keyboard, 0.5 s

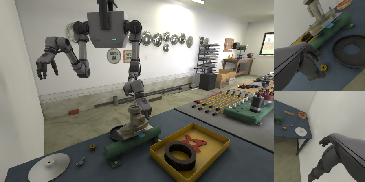R -533 138 790, 0 100 0, -10 0 -99, 96, tips 15 -12 123, 26 106 124, 5 106 125, -11 40 66, -27 38 59. L 23 412 718, -5 100 -2, -41 0 91, 41, tips 15 -19 125, 23 -75 125, 5 -75 125, -11 -40 66, -27 -38 59. Base. Camera 466, 0 30 96, 100 1 0

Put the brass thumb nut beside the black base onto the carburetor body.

L> d3 f24 w1
